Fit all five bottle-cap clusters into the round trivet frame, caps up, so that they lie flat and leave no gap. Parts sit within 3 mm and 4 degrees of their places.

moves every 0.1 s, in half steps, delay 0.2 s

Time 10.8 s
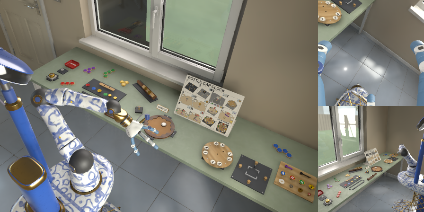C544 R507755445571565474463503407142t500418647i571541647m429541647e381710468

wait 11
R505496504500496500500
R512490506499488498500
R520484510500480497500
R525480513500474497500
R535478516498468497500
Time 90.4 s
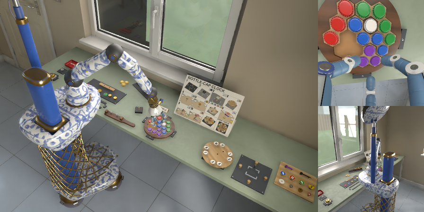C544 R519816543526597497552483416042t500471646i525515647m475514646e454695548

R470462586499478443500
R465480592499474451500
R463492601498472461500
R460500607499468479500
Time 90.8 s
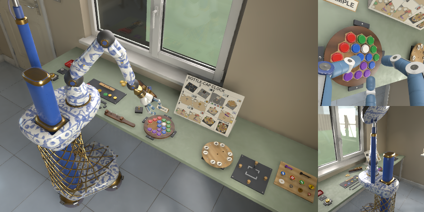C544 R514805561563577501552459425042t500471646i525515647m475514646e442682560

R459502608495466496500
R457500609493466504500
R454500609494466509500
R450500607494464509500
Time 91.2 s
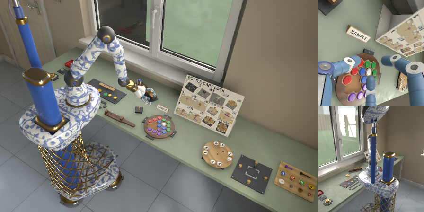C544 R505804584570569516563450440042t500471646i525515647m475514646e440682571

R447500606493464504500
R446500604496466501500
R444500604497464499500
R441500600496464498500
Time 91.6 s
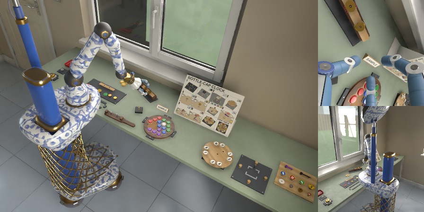C544 R492804611561573531579450464042t500471646i525515647m475514646e434680581

R439500600498464497500
R436500599496464501500
R434498596490466507500
R433498594479468516500
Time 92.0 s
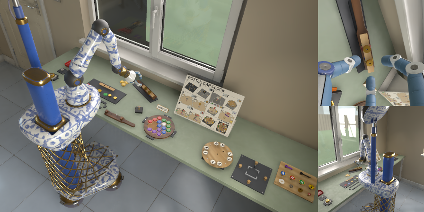C544 R478804634551574544585448488042t500471646i525515647m475514646e429680589

R433502594469468525500
R432516590463470531500
R434532582458474535500
R442548569456478531500e493556581
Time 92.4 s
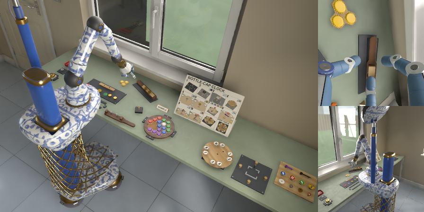C544 R465805652532587538591460515042t500471646i525515647m475514646e422680595

R451560556455480527500
R466566539462484522500
R477564527473490518500
R487558513485494510500
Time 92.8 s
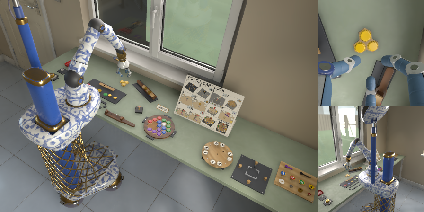C544 R452817666507599511592490538042t500471646i525515647m475514646e419691612

R494548506493498504500
R497526502
R498506501500500500500
R499500498
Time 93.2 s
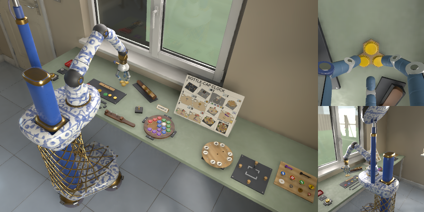C544 R450829668500600500591500542042t500471646i525515647m475514646e422705622

hold
hold
hold
R502516499
R503532501
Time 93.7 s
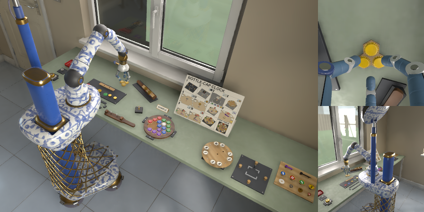C544 R449829668500600500591500542042t500471646i525515647m475514646e422705622

R503534501500498500500
R500528500
R500520500
R500514500
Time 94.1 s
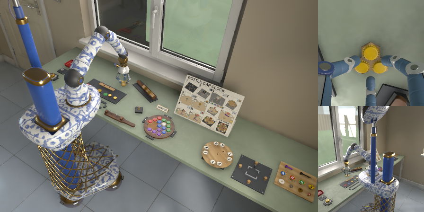C544 R450835668500600499590500543042t500471646i525515647m475514646e423709624

hold
hold
Rt500502500i498498500m502499500
R500500500t500504500i496497500m504498500
Ri496497500m504498500
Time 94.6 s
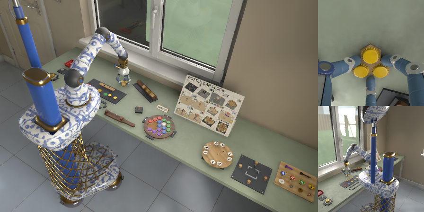C544 R450838668500600500590500543042t500471646i525515647m475514646e424711625

Rt500504500i496497500m504498500
Rt500504500i499500500m504498500
Rt500504500m504498500
Rt500504500i500501500m505498500
Rt500504500m501500499
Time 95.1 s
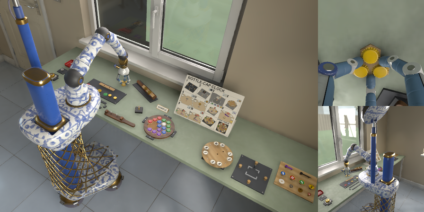C544 R450838668500600500590500543033t500476646i522512647m478512647e424711625

Rt500502499i496498498m504498498
Rt500506497i490494496m510494495
Rt500509495i485491493m515491493
Rt500510496
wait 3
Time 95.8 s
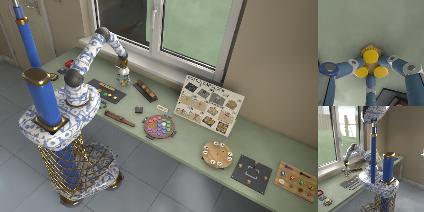C544 R450838668500600500590500543031t500478646i522512647m479512647e424711625

R500494500
R500486500
R500470500t500507497i489494495m511494495
R500460500
R500472500
hold
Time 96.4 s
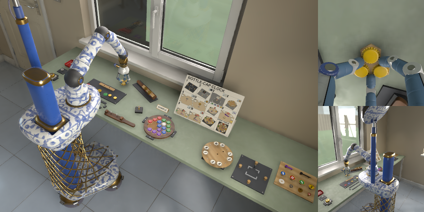C544 R450834668500600500590500543031t500478646i522512647m479512647e423709624

hold
hold
hold
R502470496505498497500
